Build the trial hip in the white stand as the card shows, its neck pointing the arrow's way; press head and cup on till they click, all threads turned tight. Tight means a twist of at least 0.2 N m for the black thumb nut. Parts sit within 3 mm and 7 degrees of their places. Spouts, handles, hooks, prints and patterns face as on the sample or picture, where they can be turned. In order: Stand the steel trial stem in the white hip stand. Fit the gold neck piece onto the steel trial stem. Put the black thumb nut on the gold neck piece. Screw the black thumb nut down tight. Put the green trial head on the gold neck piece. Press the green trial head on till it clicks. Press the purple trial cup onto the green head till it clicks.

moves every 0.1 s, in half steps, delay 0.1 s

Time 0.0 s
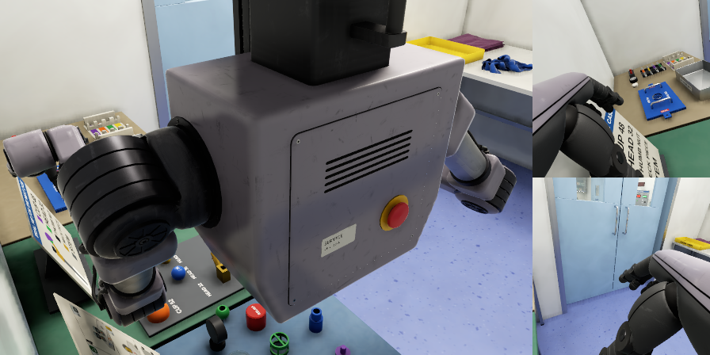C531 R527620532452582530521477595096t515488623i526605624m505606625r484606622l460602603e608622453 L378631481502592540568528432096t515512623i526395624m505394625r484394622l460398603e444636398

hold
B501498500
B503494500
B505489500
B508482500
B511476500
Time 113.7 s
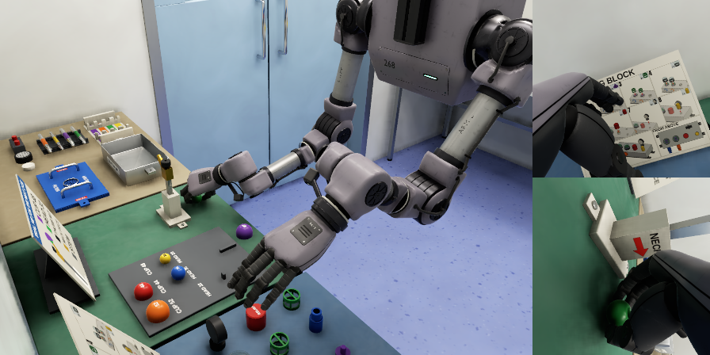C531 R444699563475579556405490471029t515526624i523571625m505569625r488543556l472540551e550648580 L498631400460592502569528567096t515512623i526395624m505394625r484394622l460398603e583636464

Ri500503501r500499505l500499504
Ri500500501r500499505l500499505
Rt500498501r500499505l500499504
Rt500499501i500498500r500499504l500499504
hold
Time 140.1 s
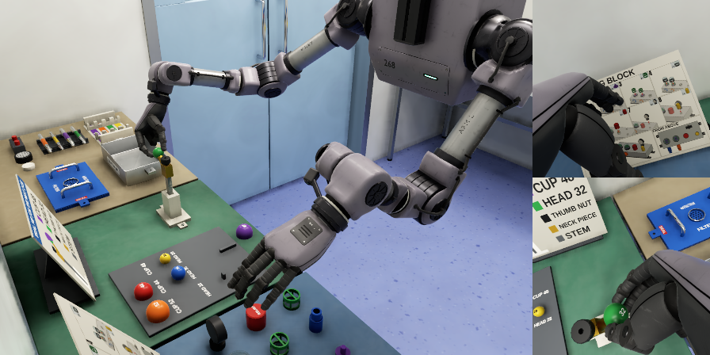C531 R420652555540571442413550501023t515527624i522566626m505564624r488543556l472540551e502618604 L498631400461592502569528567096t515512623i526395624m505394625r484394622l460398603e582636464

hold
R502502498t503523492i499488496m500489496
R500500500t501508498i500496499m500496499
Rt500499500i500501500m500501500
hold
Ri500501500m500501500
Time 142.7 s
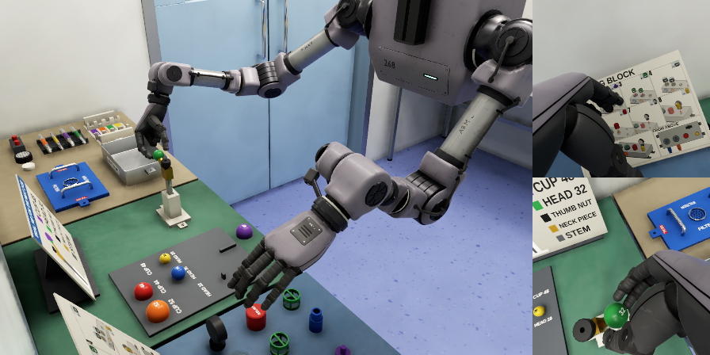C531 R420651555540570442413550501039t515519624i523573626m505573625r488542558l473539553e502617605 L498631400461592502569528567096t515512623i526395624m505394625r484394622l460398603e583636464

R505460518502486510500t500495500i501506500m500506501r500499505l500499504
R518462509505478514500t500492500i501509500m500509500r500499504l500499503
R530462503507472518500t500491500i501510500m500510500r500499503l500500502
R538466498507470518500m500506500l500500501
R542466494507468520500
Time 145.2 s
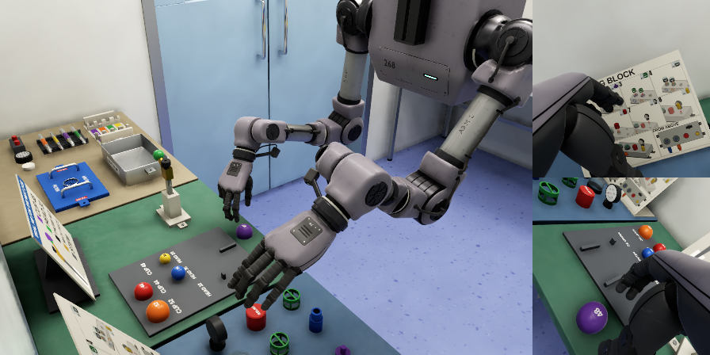C531 R482685524501600499456500410064t515508624i524586626m505587626r489540566l473538559e560649583 L498631400461592502569528567096t515512623i526395624m505394625r484394622l460398603e582636464

R500512494
hold
hold
hold
R500504498t500501500i500498500m500498500
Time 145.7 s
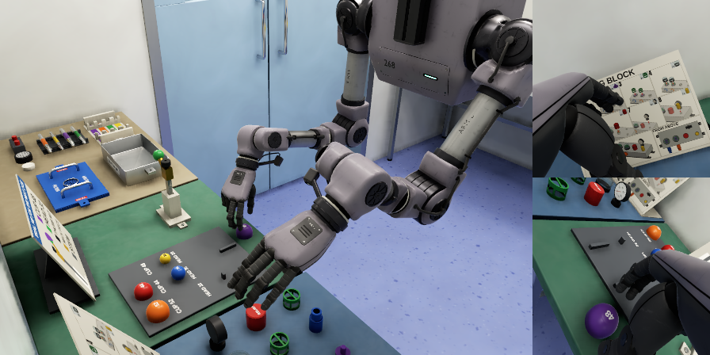C531 R483689522500600500458500409064t515508624i524586626m505587626r489540566l473538559e562649581 L498631400461592502569528567096t515512623i526395624m505394625r484394622l460398603e583636464

R502512498t501508500i500497500m500496500
R502522496t500502500i500499500m500499500
R502528494t500503500i500497500m500497500
R500528494t500505500m500497500
R500526498t501523496i499489499m500488497r500500498l500500498
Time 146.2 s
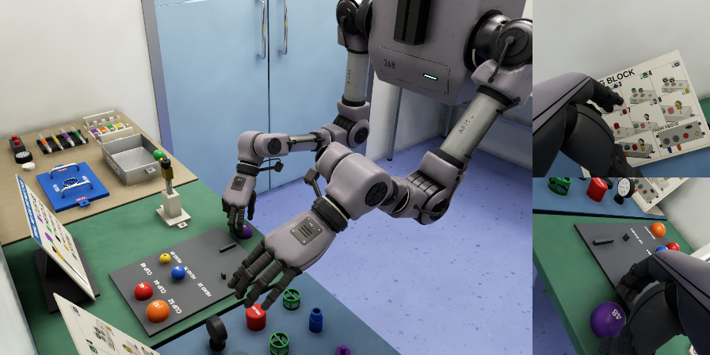C531 R483694521500600500458500409056t515512624i524583626m505583626r489540566l473538559e563649579 L498631400461592502569528567096t515512623i526395624m505394625r484394622l460398603e583636464

R500520500t500499500i500499500m500499500r500500501l500500501
R500512500t500493500i500501500m500501500r500500501l500500501
R500508500t500488501m500504501
Rt500495500m500501500
Rt500499500
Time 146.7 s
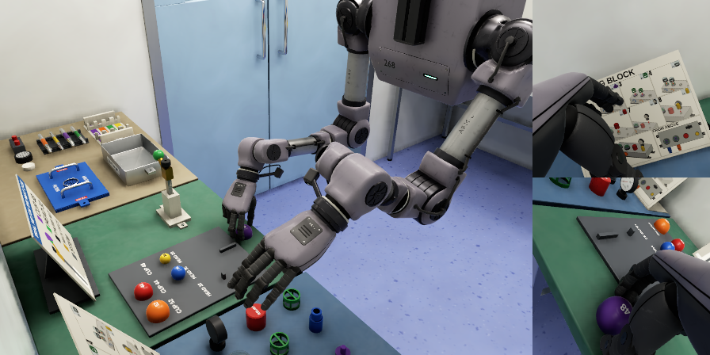C531 R483697521500600500458500409053t515513624i524581625m505580625r489540566l473538560e563649579 L498631400461592502569528567096t515512623i526395624m505394625r484394622l460398603e583636464

Rt500503500i500498500m500498500
Rt500507500i500495500m500495500
Rt500509500i499492500m500492500
Rt500504500i500495500m500495500
Rt500498500i500498500m500501500
Rt501518496i499491498m500492497r500500498l500500499
Rt503538488i499482496m500482494r500500497l500500497
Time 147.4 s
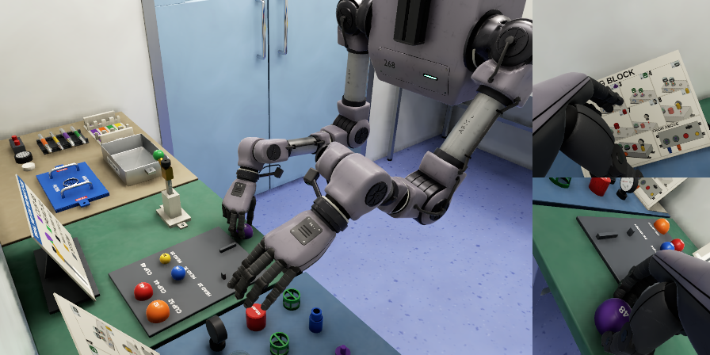C531 R483697521500600500458500409043t515517624i523575626m505575625r489540566l473538560e563649579 L498631400460592502569528567096t515512623i526395624m505394625r484394622l460398603e582636464

Rt506550477i498475492m500476490r500500497
Rt506547478i498475492r500500497l500500498
Rt507546479i498473492m500475491r500500497l500500498
Rt506542482i498475493m500477492r500500497l500500498
Rt506537486i498479495m500480494r500500497l500500498
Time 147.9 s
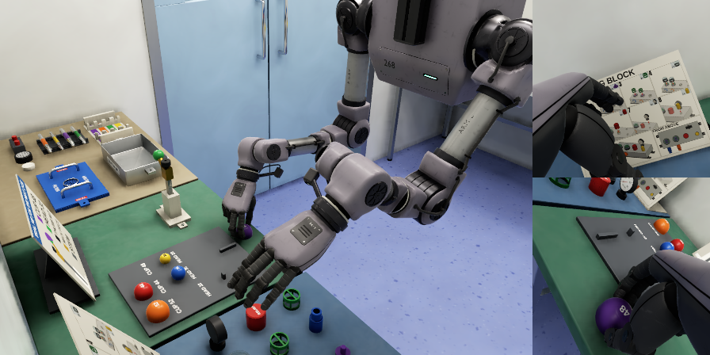C531 R483697521500600500458500409036t514523624i523574625m505574625r489540562l473538556e563649579 L498631400460592502569528567096t515512623i526395624m505394625r484394622l460398603e583636464

Rt505531490i499482496m500483495r500501497l500500498
Rt504524493i499486497m500487496r500501497l500501498
Rt503519495i499488497m500489497l500501498
Rt502515497i499491498m500492498r500501498l500501498
R502494500500502500500t502514497
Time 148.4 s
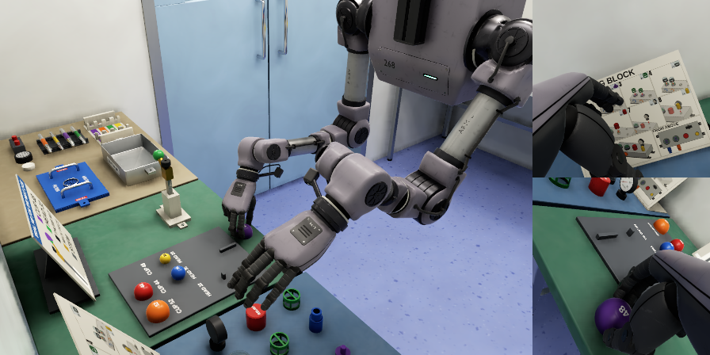C531 R483697521500600500458500409038t515521624i523574626m505574625r488541557l473539553e563649579 L498631400460592502569528567096t515512623i526395624m505394625r484394622l460398603e583636464

R500486502t502520495i499489498m500490497r500501499l500501499
R492470506498500498500t503527493i499486497m500487496r500501500
R481454517496502494500t503532490i499484496m500485495
R465440531492504490500t504533490i499483496m500484495
R454434542489504486500
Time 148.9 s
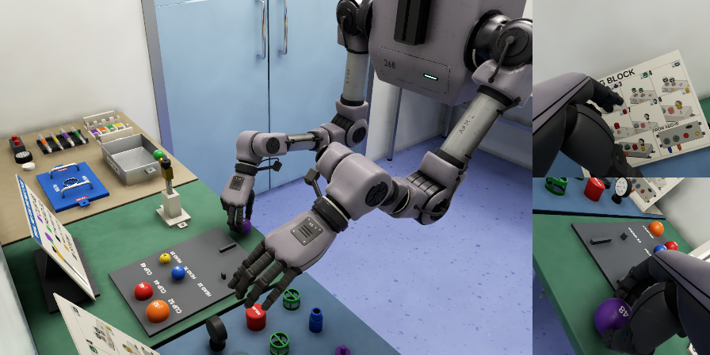C531 R481691523502600499457500410037t515521624i523573625m505573625r488543556l472540551e560649582 L498631400461592502569528567096t515512623i526395624m505394625r484394622l460398603e583636464

R444432550487504484500t504532490
R438432556485506481500t503530490i499484496m500485495
R436432559483506481500t503527492i499486497m500487496
R436432559483506481500t503525493i499487497m500488496
R438432556483508481500t502524493
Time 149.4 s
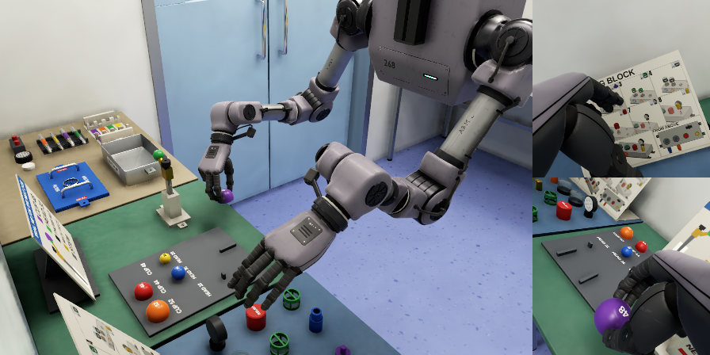C531 R467673535516598487453496412037t515521624i523573625m505573625r488543556l472540551e535637610 L498631400460592502569528567096t515512623i526395624m505394625r484394622l460398603e583636464

R438434558485508481500t502523494i499488498m500489497
R438434558485506481500
R438434556483506481500t502522495
R438432556483506481500
R440434556485506481500t502521495i499489498m500490497
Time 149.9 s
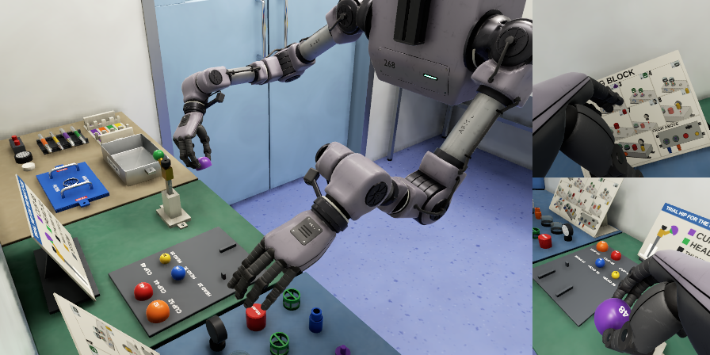C531 R451655550532590472446493416038t515521624i523573626m505573625r488543556l472540551e516611629 L498631400460592502569528567096t515512623i526395624m505394625r484394622l460398603e583636464

R438442550483508483500t502520495
R434456543483508485500
R425478529481510487500t502521495
R419498515482512491500t502523494i499488497m500489496
R422518501482512495500
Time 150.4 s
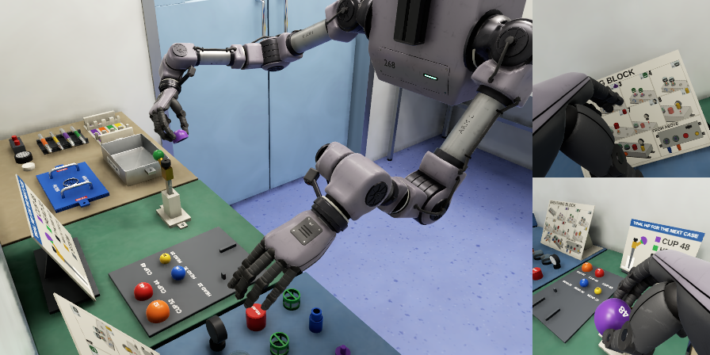C531 R433641562542579456439489422038t515521624i523573626m505573625r488543556l472540551e504605624 L498631400460592502569528567096t515512623i526395624m505394625r484394622l460398603e583636464

R430526495484512497500
R448524492490508498500t502525493m500488496
R466518493494506498500t503526493i499487497
Rt503527492i499486497m500487496
hold
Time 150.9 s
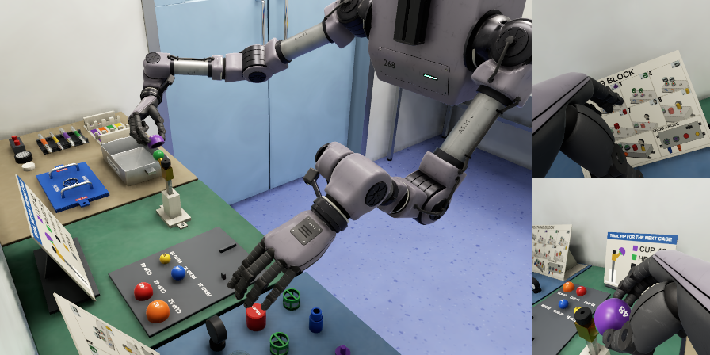C531 R417645560541570442432482429037t515521624i523573625m505573625r488543556l472540551e492605603 L498631400460592502568528567096t515512623i526395624m505394625r484394622l460398603e582636464

R500502500
hold
Rt503525493i499487497m500488496
R502506498
R504512494
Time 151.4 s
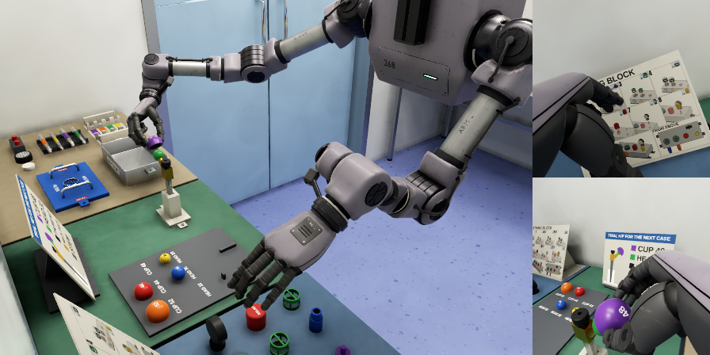C531 R417646560541571442431482430037t515521624i523573625m505573625r488543556l472540551e492605603 L498631400460592502569528567096t515512623i526395624m505394625r484394622l460398603e583636464

R505516486t503524493
R507520482500500502500
R511520484
R511518486
R511514486
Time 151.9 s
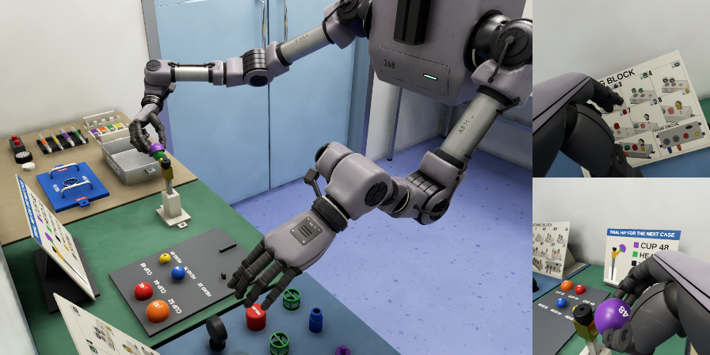C531 R419650557540571442432481429037t515521624i523573625m505573625r488543556l472540551e494608603 L498631400461592502569528567096t515512623i526395624m505394625r484394622l460398603e583636464

R509512484
R511516486
R511520486
R515526481t502528492i499486496m500487496
R517528479t502531491i499484496m500486496
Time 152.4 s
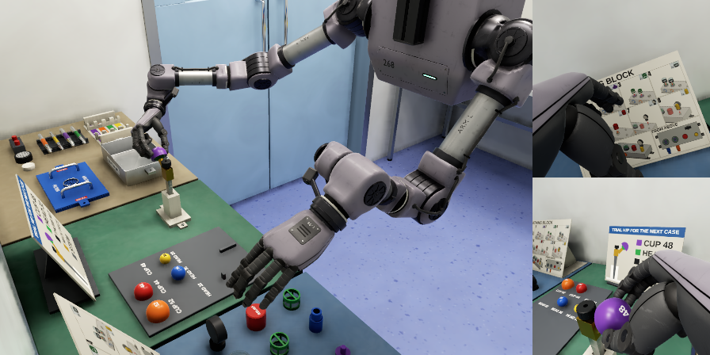C531 R420653555540571442431481430038t516520624i523573625m505573625r488543556l472540551e496611604 L497631400460592502569528567096t515512623i526395624m505394625r484394622l460398603e582636464

R515524483t502534489i499483496m500485495
R512518490t503537487i498481495m500483494
R506506498t503538486
R500496504t503538487
R496492506t503536487
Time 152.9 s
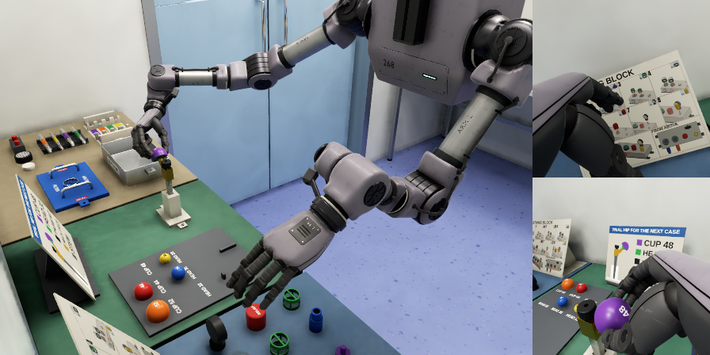C531 R420653554540571442432481430037t516521624i523573625m505572624r488543556l472540551e496611604 L498631400460592502569528567096t515512623i526395624m505394625r484394622l460398603e583636464

R494488508t503534489i499482496m500483495
R492488508t503532490i499484496m500485495
Rt503529492i499485497m500486496
Rt503526493i499487497m500488496
Rt503524494i499488497m500489496
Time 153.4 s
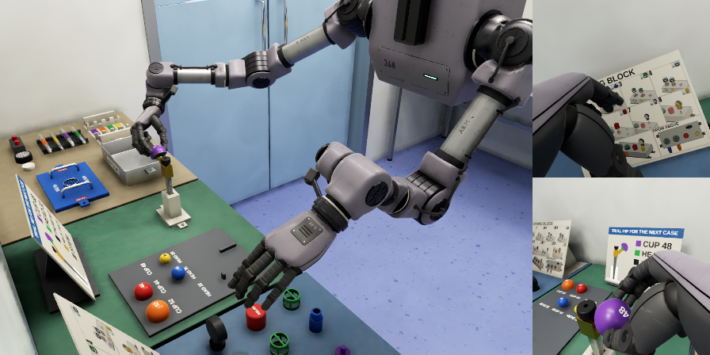C531 R420651556540571442432482429037t515521624i523573625m505573625r488543556l472540551e495609603 L498631400460592502569528567096t515512623i526395624m505394625r484394622l460398603e582636464

Rt503520495i499490498m500490497
R500500500
R500502498
R502504498t503524494i499488497m500489496
R502504498t503527493i499487497m500487496
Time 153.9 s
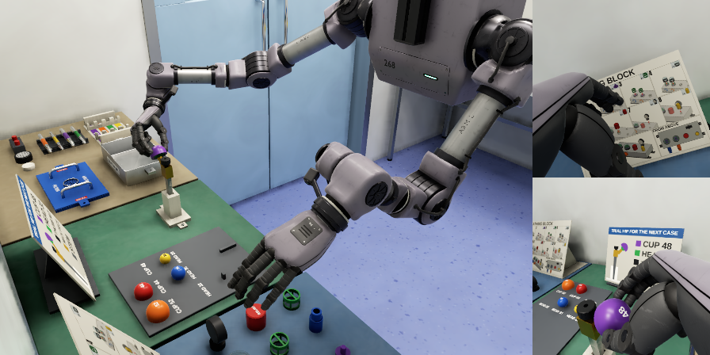C531 R420652555540571442431482430038t515520624i523573625m505573625r488543556l472540551e495609603 L498631400461592502569528567096t515512623i526395624m505394625r484394622l460398603e582636464

R502504498t503528492i499486496m500487495
R502502496t502522495i499489498m500490497
Rt501507499i500496499m500496499
Rt500499500i500501500m500501500
R500502500
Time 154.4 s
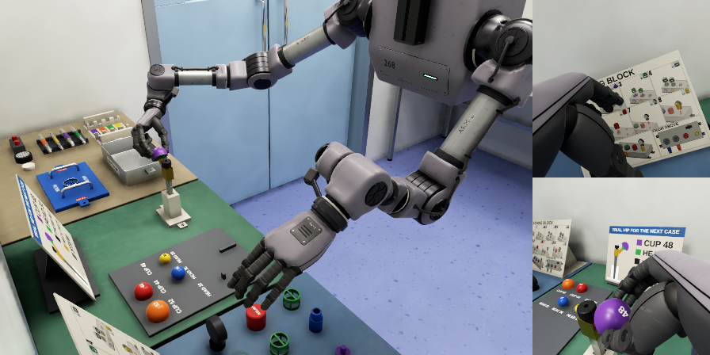C531 R420652555540571442432482430039t516519624i523573625m505573625r488543556l472540551e496610603 L498631400460592502569528567096t515512623i526395624m505394625r484394622l460398603e582636464

Rt500500499i500501500m500501500
Rt500499500i500501500m500501500
Rt500498500i500503500m500503500
Rt500496500i500505500m500505500
Ri500503500m500504500
Rt500498500i500501500m500501500r500498504l500499503
Rr500499505l501498505
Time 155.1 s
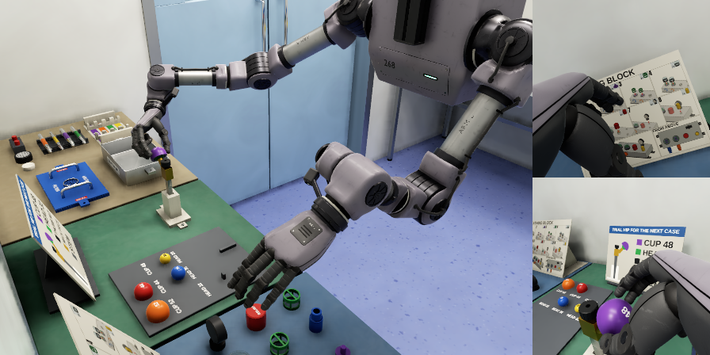C531 R420653555540571442431481430049t516515624i523579625m505579625r488543556l472540551e496610603 L498631400461592502569528567096t515512623i526395624m505394625r484394622l460398603e583636464

Rt500501500r500499505l501498505
Rr500499505l500499505
Rr500499505
hold
Rl500500501
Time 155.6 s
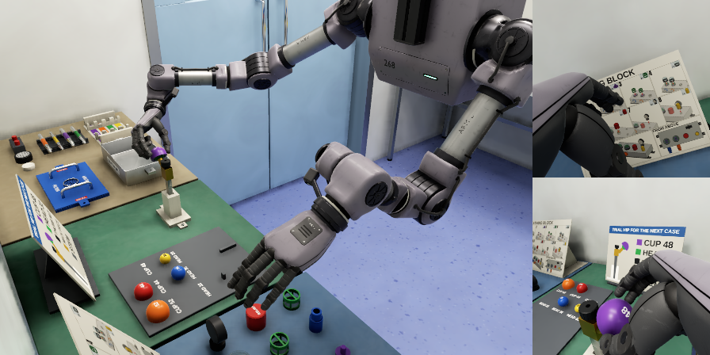C531 R420653555540571442432481430049t516515624i523579625m505578625r489541564l473537559e496610603 L498631400460592502569528567096t515512623i526395624m505394625r484394622l460398603e583636464

R498498502
R496494506t499498500i500502500m500502500
R491482514t499495500i501505500m500506500
R487470521t500495500
R481454529i500504500
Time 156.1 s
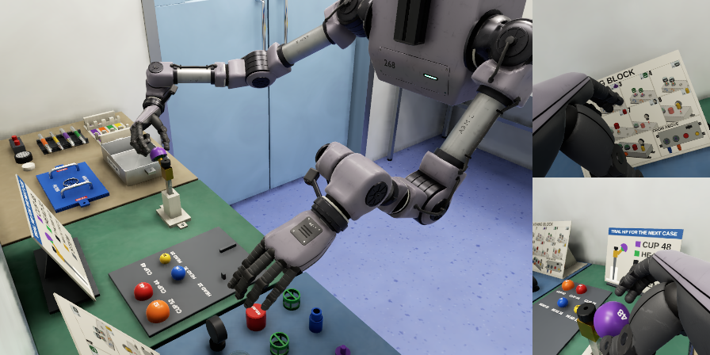C531 R419650557540571442432481430055t515512624i524582625m505582625r489541566l473537559e495609603 L498631400460592502569528567096t515512623i526395624m505394625r484394622l460398603e582636464

R477440535
R475434533
R479438529
R489454518
R494468512
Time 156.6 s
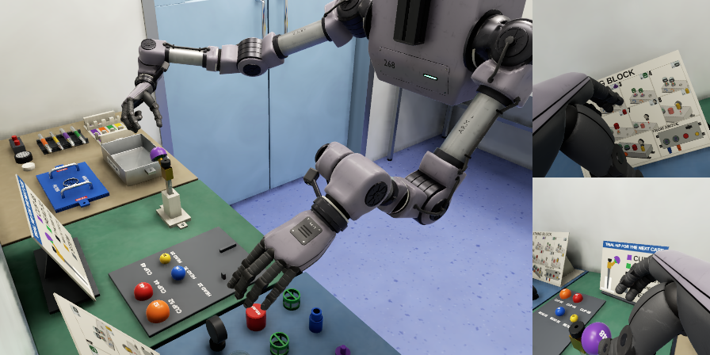C531 R413635565540571442432481430060t515510624i524584625m505584625r489541566l473537559e490600604 L498631400460592502569528567096t515512623i526395624m505394625r484394622l460398603e583636464

hold
R498496500
hold
R500500500
hold
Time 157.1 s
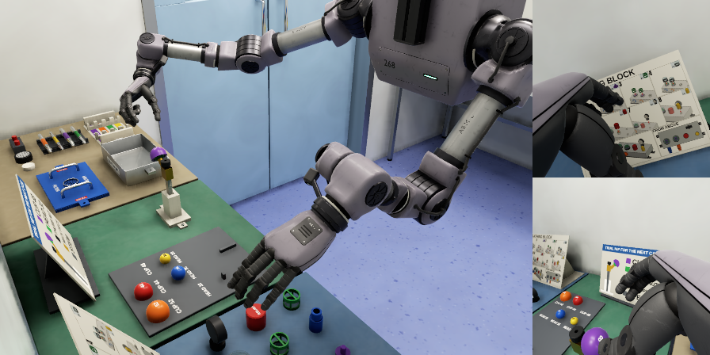C531 R413632566540571442432481430060t515510624i524584625m505584625r489541566l473537559e489598604 L498631400461592502569528567096t515512623i526395624m505394625r484394622l460398603e583636464

hold
hold
hold
hold
hold
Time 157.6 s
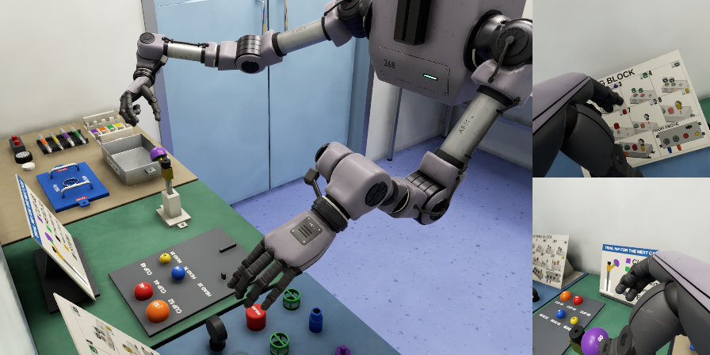C531 R413632566540571442432481430060t515510624i524584625m505584625r489541566l473537559e489598605 L498631400460592502569528567096t515512623i526395624m505394625r484394622l460398603e582636464

hold
hold
hold
hold
hold
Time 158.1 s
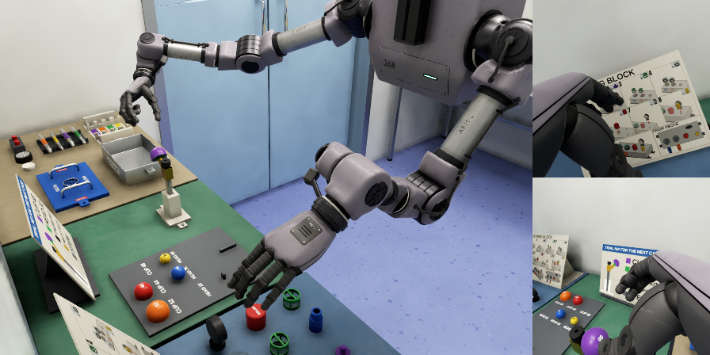C531 R413632566540571442432481430060t515510624i524584625m505584625r489541566l473537559e489598605 L498631400460592502569528567096t515512623i526395624m505394625r484394622l460398603e582636464

done
